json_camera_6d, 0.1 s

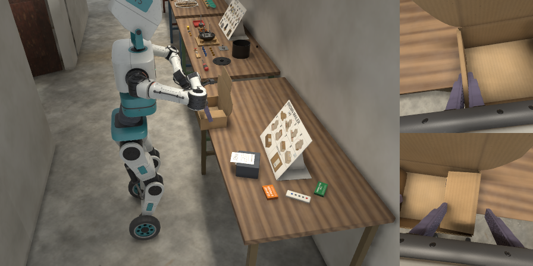R 51 -106 2041, 32 71 63, 17 60 -78, 92. L 19 -183 2248, 55 61 57, 17 58 -79, 9. Base. Camera 2039, -1 -80 -60
{"right": {"position": [0.051, -0.106, 2.041], "rotation": [0.932, -0.357, -0.068, 0.175, 0.605, -0.777], "gripper": 0.092}, "left": {"position": [0.019, -0.183, 2.248], "rotation": [0.818, -0.533, -0.214, 0.173, 0.584, -0.793], "gripper": 0.009}, "base": [0.000, 0.000, 0.000]}

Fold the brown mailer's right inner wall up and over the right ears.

{"right": {"position": [0.055, -0.082, 2.051], "rotation": [0.893, -0.431, -0.125, 0.173, 0.586, -0.792], "gripper": 0.092}, "left": {"position": [0.019, -0.181, 2.249], "rotation": [0.821, -0.529, -0.214, 0.168, 0.582, -0.795], "gripper": 0.000}, "base": [0.000, 0.000, 0.000]}
